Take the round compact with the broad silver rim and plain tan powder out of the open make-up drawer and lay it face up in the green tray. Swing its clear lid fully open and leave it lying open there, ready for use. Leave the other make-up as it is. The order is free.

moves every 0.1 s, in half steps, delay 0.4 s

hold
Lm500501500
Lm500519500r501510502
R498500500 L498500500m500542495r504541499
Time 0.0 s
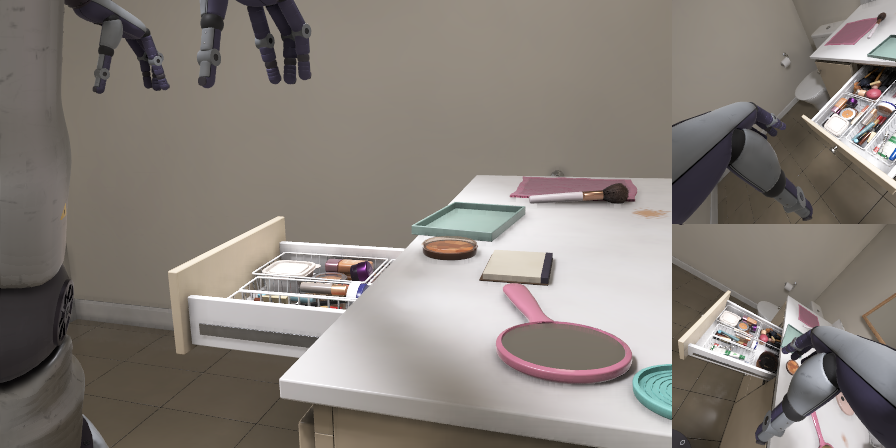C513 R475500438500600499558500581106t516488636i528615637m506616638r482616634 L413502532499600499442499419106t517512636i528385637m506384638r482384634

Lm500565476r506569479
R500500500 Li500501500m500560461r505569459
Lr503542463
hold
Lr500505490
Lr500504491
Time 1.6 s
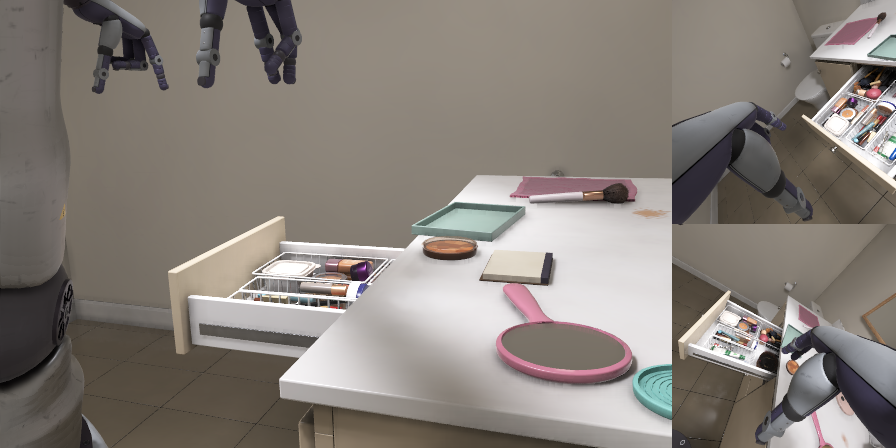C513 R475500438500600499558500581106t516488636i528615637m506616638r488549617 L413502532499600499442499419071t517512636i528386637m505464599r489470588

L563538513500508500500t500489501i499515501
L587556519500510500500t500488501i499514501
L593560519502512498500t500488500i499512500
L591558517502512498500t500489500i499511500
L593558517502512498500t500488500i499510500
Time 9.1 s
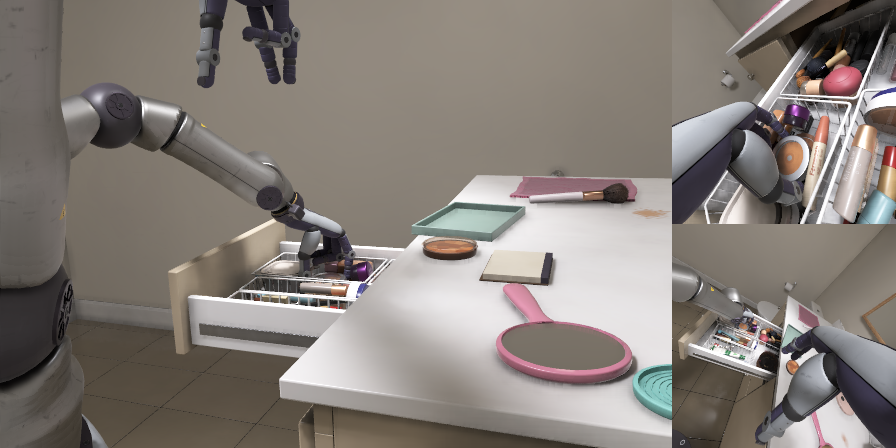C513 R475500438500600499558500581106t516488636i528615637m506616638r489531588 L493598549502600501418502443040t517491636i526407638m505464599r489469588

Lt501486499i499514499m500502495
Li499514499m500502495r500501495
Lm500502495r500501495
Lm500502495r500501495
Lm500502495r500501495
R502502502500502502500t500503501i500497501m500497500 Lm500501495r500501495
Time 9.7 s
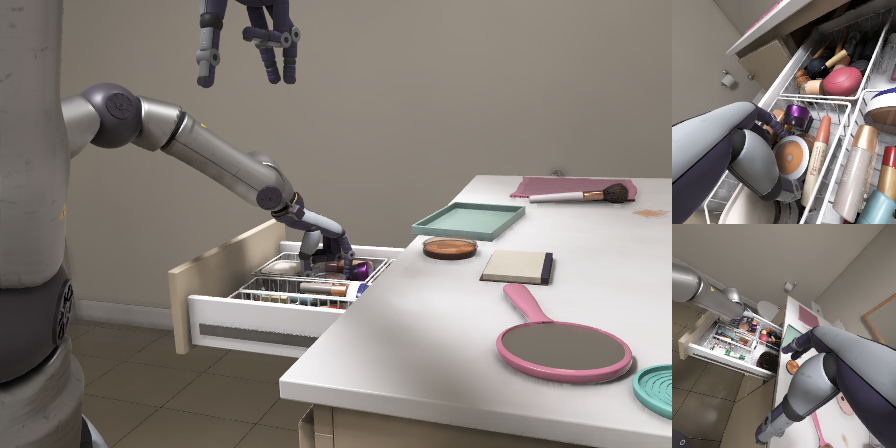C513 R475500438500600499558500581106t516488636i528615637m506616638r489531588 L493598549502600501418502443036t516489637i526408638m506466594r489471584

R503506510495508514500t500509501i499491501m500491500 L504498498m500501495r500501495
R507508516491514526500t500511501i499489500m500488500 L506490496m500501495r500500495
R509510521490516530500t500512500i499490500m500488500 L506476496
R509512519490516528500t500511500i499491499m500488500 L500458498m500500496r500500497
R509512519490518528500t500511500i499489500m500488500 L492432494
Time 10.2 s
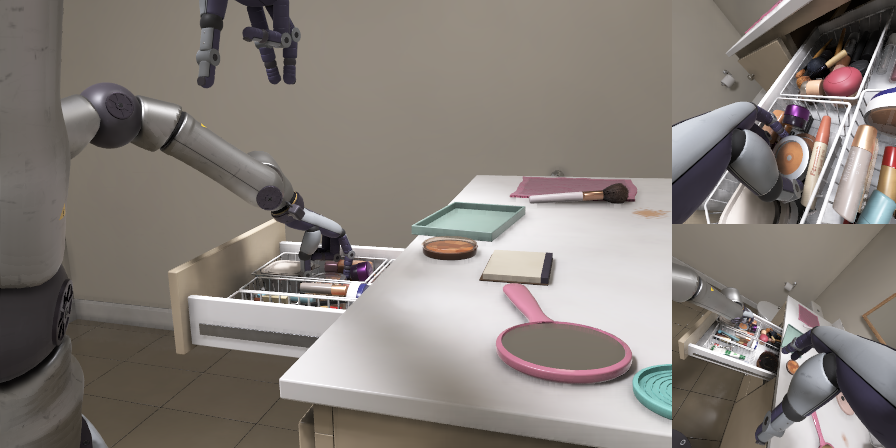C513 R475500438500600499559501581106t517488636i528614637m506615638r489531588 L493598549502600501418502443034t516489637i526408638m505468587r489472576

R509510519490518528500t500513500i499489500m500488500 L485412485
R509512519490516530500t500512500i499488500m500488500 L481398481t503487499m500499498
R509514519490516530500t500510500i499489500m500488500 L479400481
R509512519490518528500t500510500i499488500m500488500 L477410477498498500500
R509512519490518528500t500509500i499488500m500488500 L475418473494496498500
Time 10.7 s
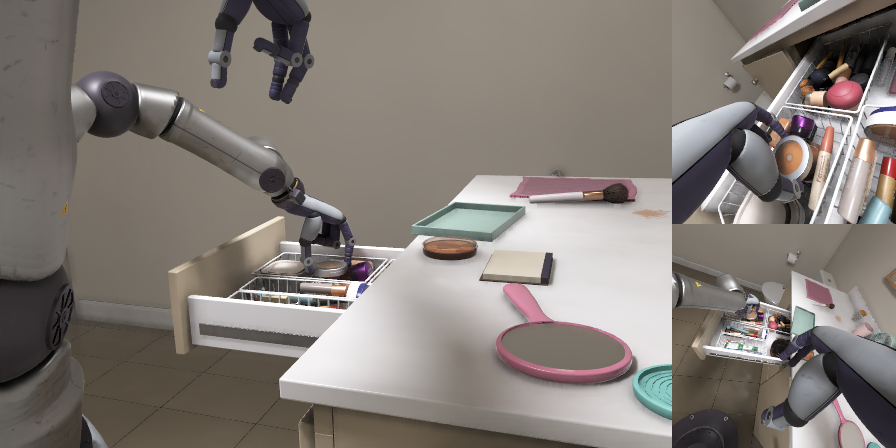C513 R476503442474596492567524570075t517506637i527598638m506597638r489531588 L493589548502600501418502443034t516489637i526408638m505469580r489472571

R509514519490516530500t500509500i499489500m500495500 L474426471484490495500
R509514519490516530500t500509500i499494500m500494500 L472436466474482493500
R509514519490518530500t500504500i500497500 L472442466470480490500
R509514517490518528500t500501500i500499500m500499500 L470448464471480488500
R509514517490516528500t500505499i500496499m500497499r500500498 L470454464471480488500
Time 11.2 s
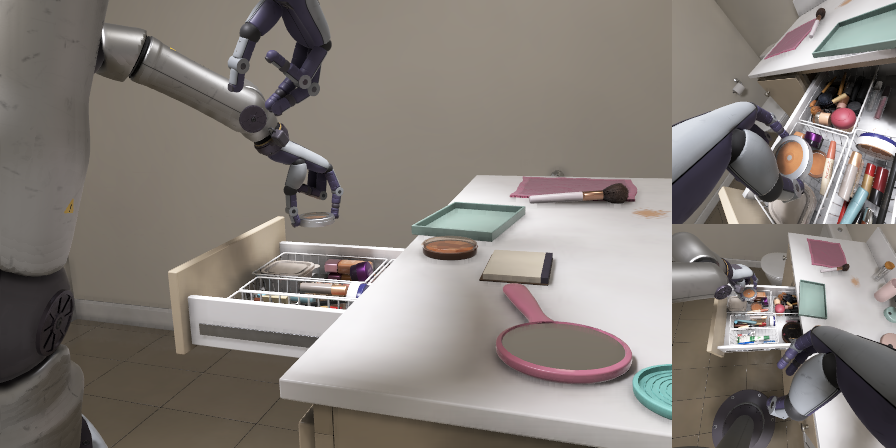C513 R478505447447584491568549555040t517522637i525579638m505578638r489531588 L487563542503600500419503441035t517489637i526408638m505468578r489472570

R507514516490516528500t500502500i500499500m500499500r500500499 L470454464472480490500
R507514516490518528500m500499500r500500501 L470456462472480490500
R507514514490518530500r500500501 L468454460470478490500
R507516516490516530500i500501500 L470454462470480490500
R507516516490516530500 L470454462470480490500
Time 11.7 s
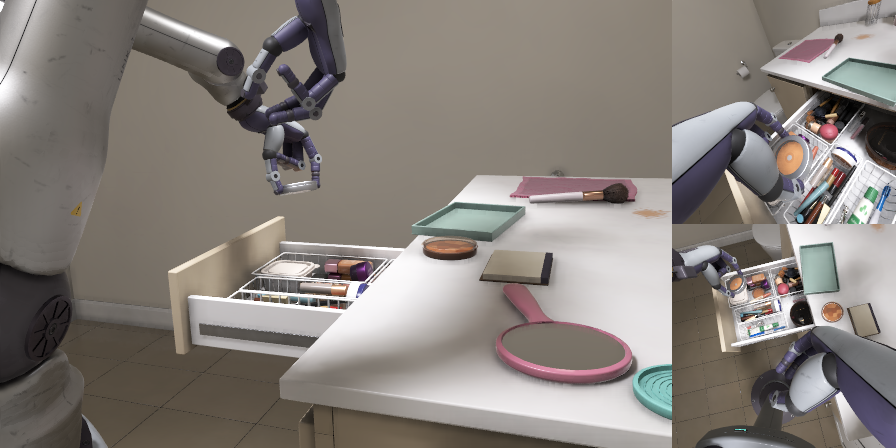C513 R479508452425566494559571539026t517529637i524572638m506573638r489531588 L480547531515596477431494428035t517489637i526408638m505468578r489472570

R507514514490518528500 L468454462472480490500
R507514514492518528500 L468456460472480490500
R505516516492516530500 L470456460473480488500
R505516514490516530500 L470456462473480488500
R507516514490518530500 L468454462470480490500
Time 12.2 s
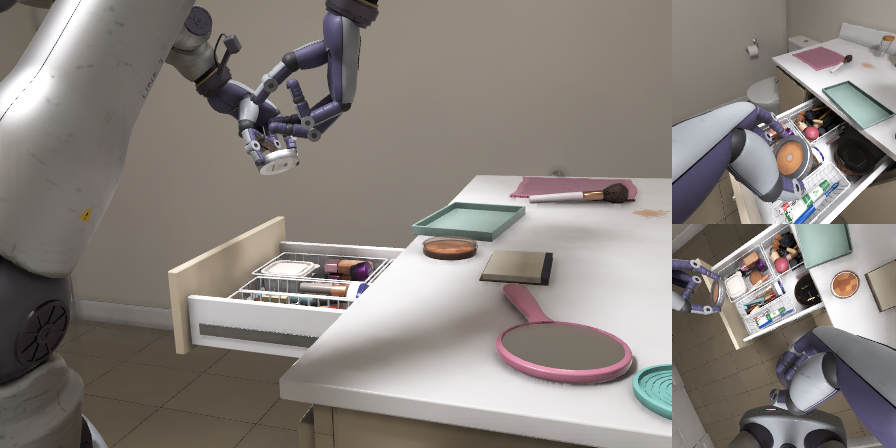C513 R480512457409542503542588523025t517531637i524572638m505572638r489531588 L472534520531585458445480419035t517489637i526408638m505468578r489472570

R505516514490518530500 L468456460472480490500
R503514516490516528500 L470458460472480490500
R501512516490516528500 L470456460472480490500
R501512514490518530500 L470460458472480490500
R501512514490518530500 L476462457473482488500
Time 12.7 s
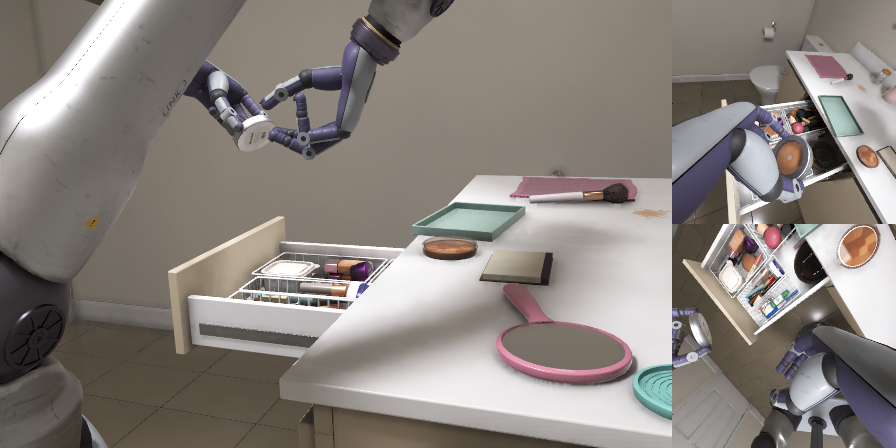C513 R481515462403517516519598509025t517531637i524572638m506572638r489531588 L465521509549568446459463417035t517489637i526408638m506468578r489472570

R499512516490518530500 L492476456478486491500
R495510516490516530500 L513492453486490495500
R493506516490516530500 L537512450492496498500
R487502517490518530500 L549526453
R483498517490518530500 L532520472
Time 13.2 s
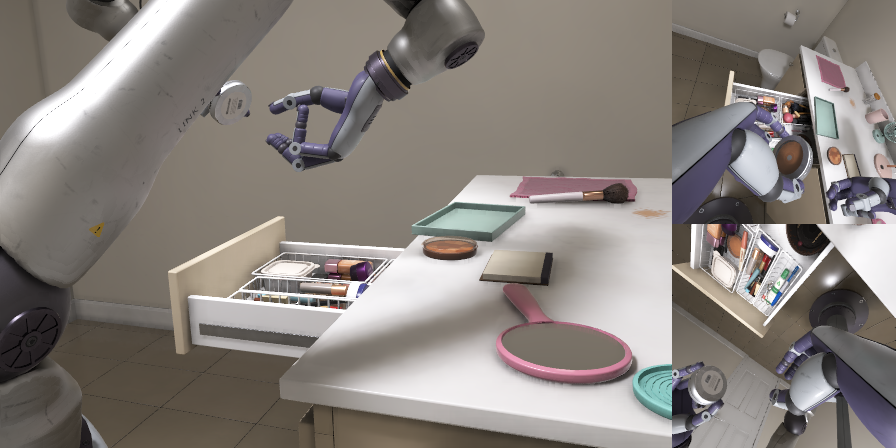C513 R482517467406493532492600499025t517531637i524572638m505572638r489531588 L458509497567547442470446421035t517489637i526408638m506468578r489472570

R477492517490518528500 Lt501487499
R473490517490516528500
R475488515493514526500
R485494509495508516500
L500500500
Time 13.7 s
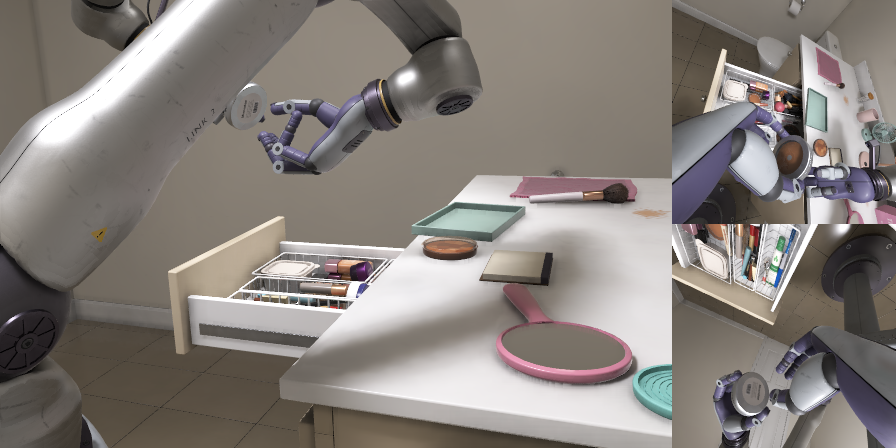C513 R479517472417471549464593494025t517531637i524572638m505572638r489531588 L466511485570542442472441424035t517489637i526408638m505468578r489472570

hold
hold
R498500502506504494500t500497500i500503500m500503500
R496500504515510489500t500492500i501508500m500509500
R496498504517510487500t500487500i501513500m500514500
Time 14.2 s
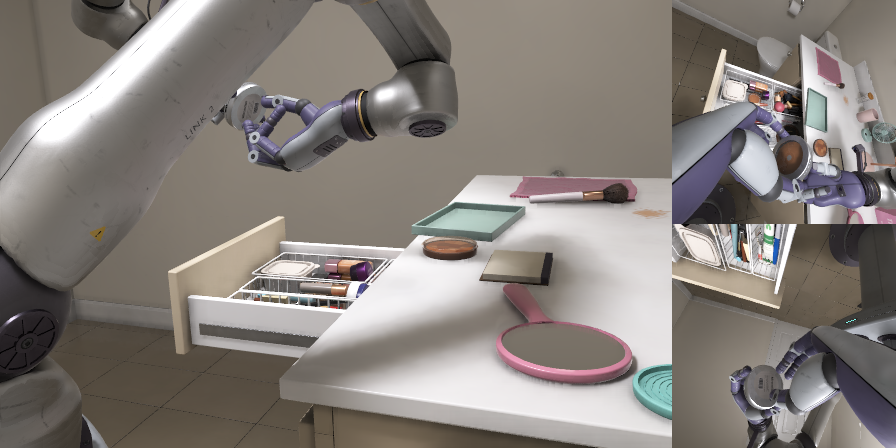C513 R475515476429461559448585493025t517531637i524572638m506572638r489531588 L466511486570542442472441424034t516489637i526408638m505468578r489472570

R498500504515510487500t500483500i502516500m500517500
R498500502515510487500t500482500i502517500m500517500
R496500502517510487500t500482500i502517500m500517500
R496500504517510487500 L500500500500498500500
R496500504515510487500
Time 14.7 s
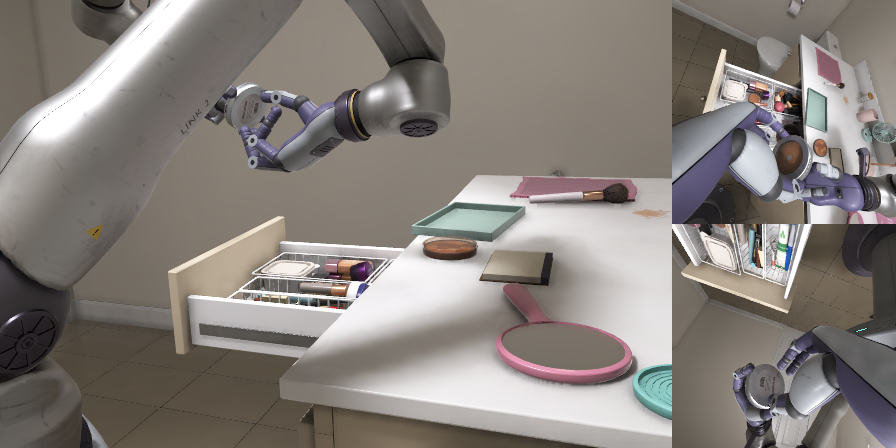C513 R474515476429461559454589504045t516521637i525582638m506583638r489531588 L466511486570542442472441424034t516489637i526408638m505468578r489472570

R498500502508506492500
hold
hold
hold
hold
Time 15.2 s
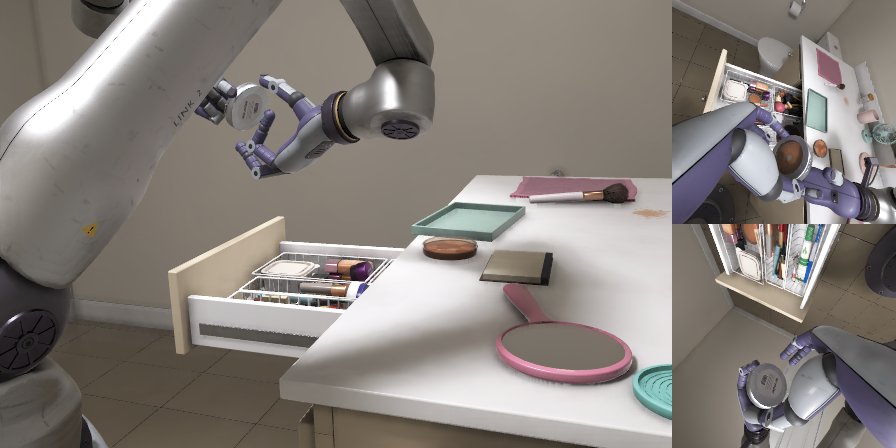C513 R473515477430460559466592521084t516501637i527602638m505602638r489531588 L466511486570542443473441424034t516489637i526408638m505468578r489472570

R494496506
R485490511
R483490513
R485490513
R489494509
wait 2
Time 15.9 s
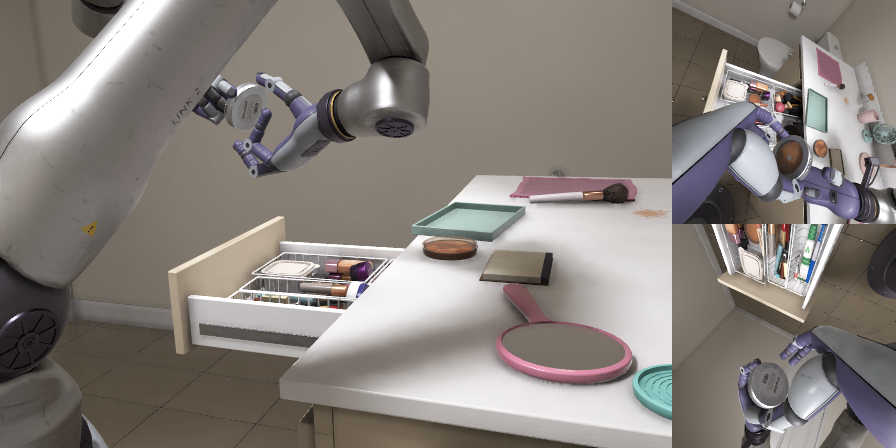C513 R472514478430460559466592522085t516501637i527602638m505602638r489531588 L466511486570542443473441424034t516489637i526408638m506468578r489472570

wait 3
R502500500
hold
hold
Lt503487499
hold
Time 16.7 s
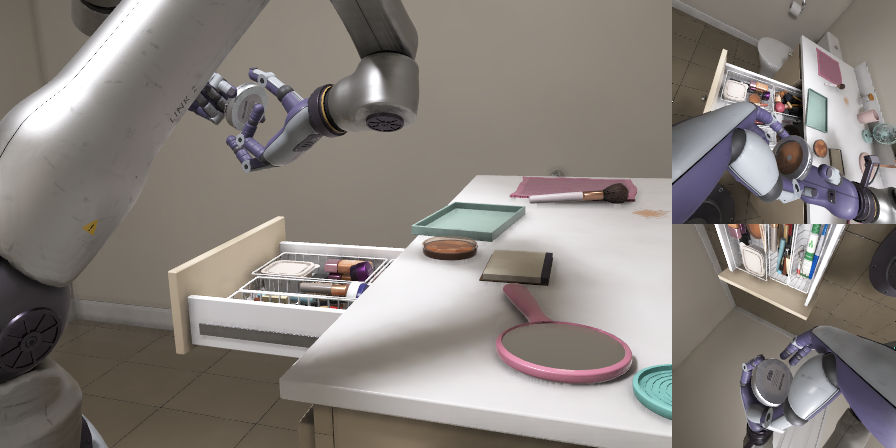C513 R470513480430460559466592522085t516501637i527602638m506602638r489531588 L466511486570542443473441424034t516489637i526408638m505468578r489472570

Rt500501500i500498500m500497500
Rt500503500i500496500m500495500
Ri500496500
Rt500503500i500496500m500495500
Rt500503500i500496500m500495500
Rt500503500i500496500m500495500
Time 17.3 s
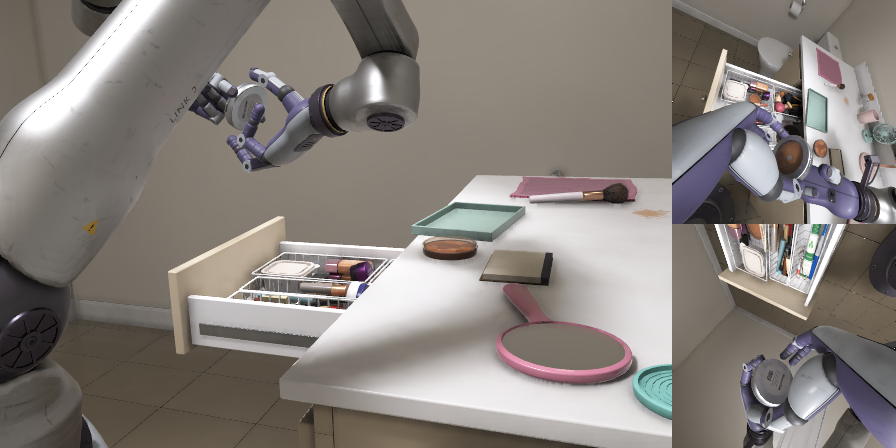C513 R470513480430460559466592522083t516501637i527601638m506601638r489531588 L466511486570542443473441424034t517489637i526408638m506468578r489472570

Rt500503500i500496500m500495500
Rt500503500i500495500m500495500
Rt500503500i500501500m500495500
Rt500503500i500501500m500495500
Rt500504500m500495500
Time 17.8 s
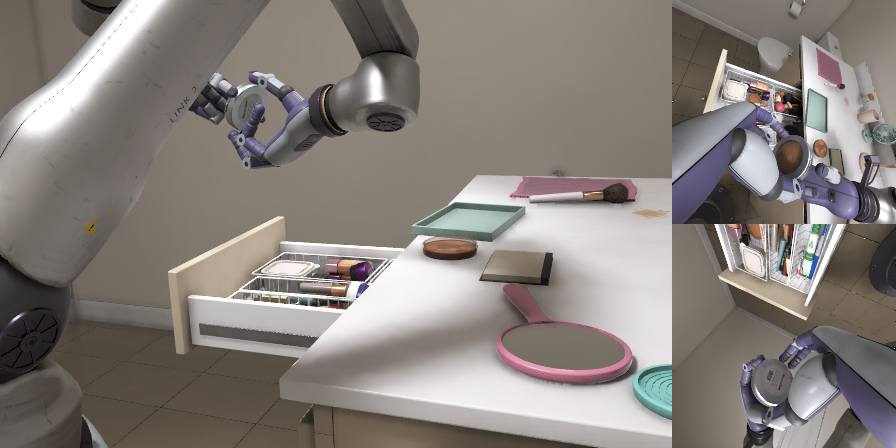C513 R470513480430460559466592522072t517505637i526595638m505593638r489531588 L466511486570542443473441424035t517489637i526408638m506468578r489472570

Rm500500499
Rt500504500
Rt500502500i500499500m500497499
Rt500506500i500496500m500493499r500499497 Lt500486499
Rt501511499i500493500m500490499r500498495
Rt501512499
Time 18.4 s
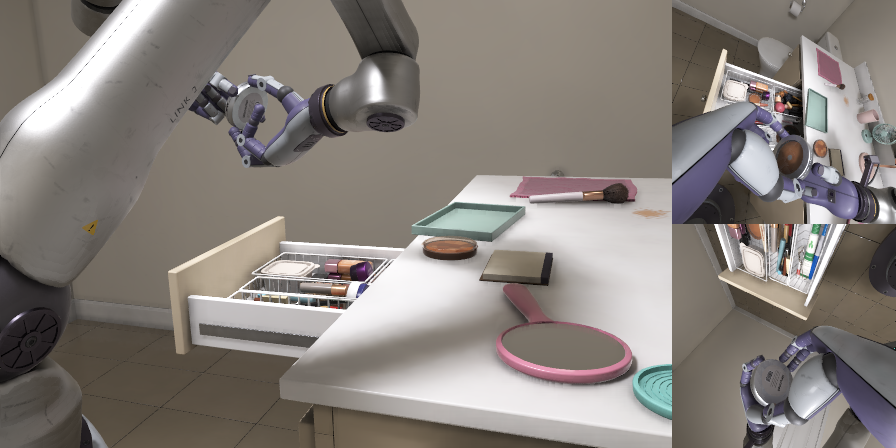C513 R470513480430460559466592522065t517510637i526595638m505589638r489531588 L466511486571542443473441424035t518489637i526408638m505468578r489472570

Rt501513499i500494500m500491499r500499495 L500500500
Ri500494500m500490498r500499495
Rr500499495
Rm500491498r500499495
Rr500499495 Lt500490499i499511499
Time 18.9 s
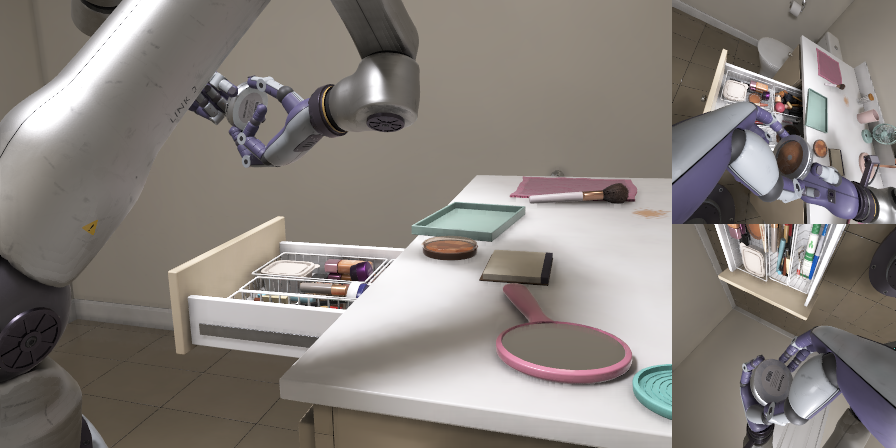C513 R470513480430460559467592522061t517512637i526593638m505587638r489529584 L466511486571542443473441424035t517489637i526408638m505468578r489472570

Rr500499495 Lt500497500i500504500
Rr500500495 Lt500501500i500499500
Lt500501500i500499500
Lt500502500i500498500
Lt500502500i500498500
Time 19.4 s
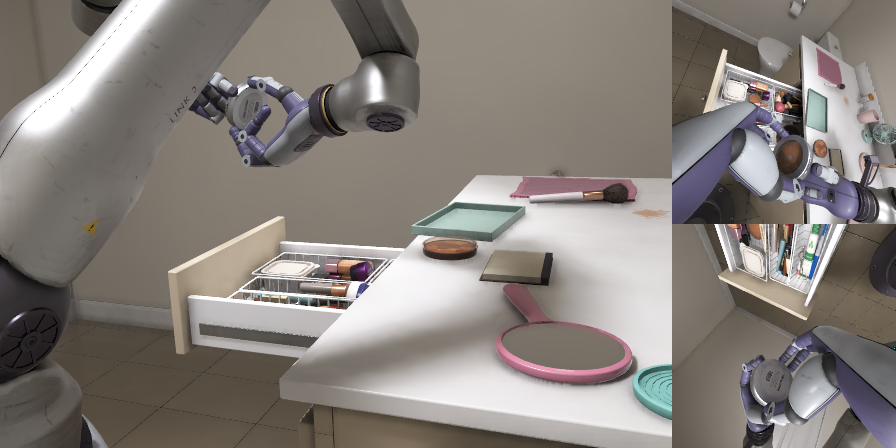C513 R470513480430460559467592522061t516512637i526592638m506587638r489527576 L466511486571542443473441424035t517489637i526408638m505468578r489472570

Rt500511498i499492499m500491498r500500498 Lt500506500i501495500m500500503r500500503
Rt500509498i499492499m500492499 Lt500508500i501493500m500498510r500499510
Ri499492499m500493500r500500499 Lt499507500m500498513r500499512
Rt500506499i500494499m500495500 Li500497500m500498513r500498510
Rt500505500i500495500m500495500 Lt499501500m500497509r500498508
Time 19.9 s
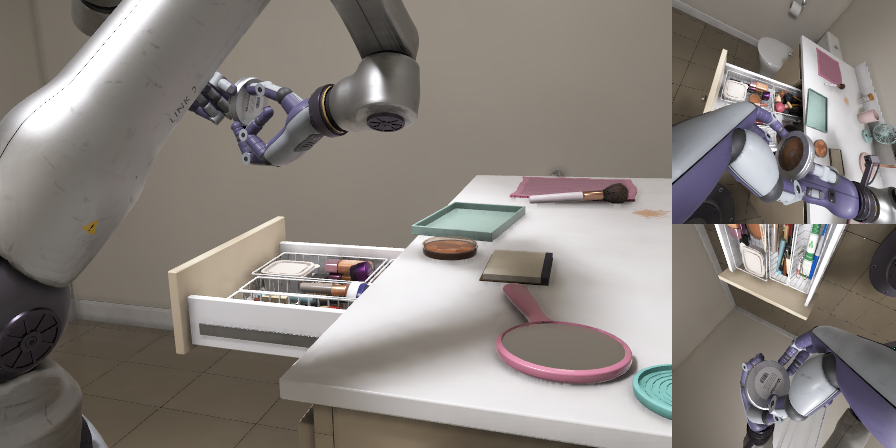C513 R470513480430460559466592522043t518523636i526587638m506579636r489528572 L466511486570542443473441424039t518492637i527405638m505468578r489472570

Rt500501501i500497500m500498500 Lm500498507r500498506
Rt499497501m500499501 Lm500498504
Rt499498501i500499500m500499501r500501501
Ri500498500r500501502
Rm500498500 L500500500502502498500m500500501
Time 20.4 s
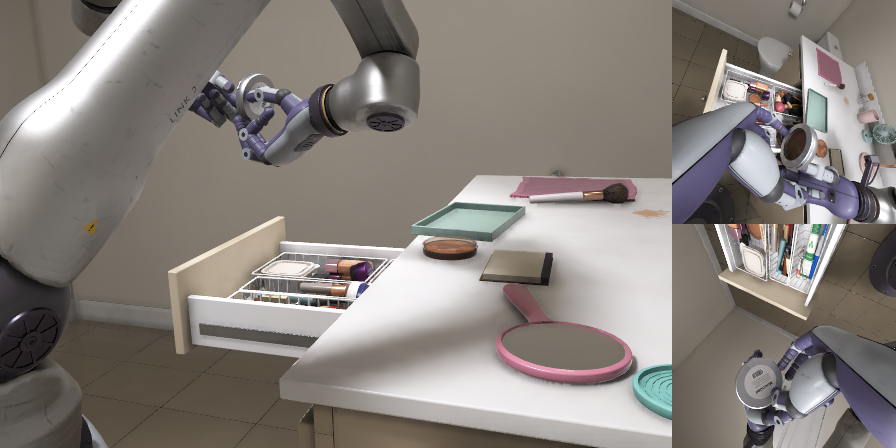C513 R470513480430460559466592522023t518533635i525577637m506569636r489528570 L466511486570542443473441424052t516499637i527398638m505465595r489470585

Rt500501500i500498500r500500502 L500500500510506493500
Rt500502500m500498500 L500500500517508485500
Rt500503500i500498500m500498500 L500502500521510481500
Rt500504500i500497500m500497500r500500499 L500502500521512479500
Rt500501501i500498501m500498501r500502515 L500500500521512479500
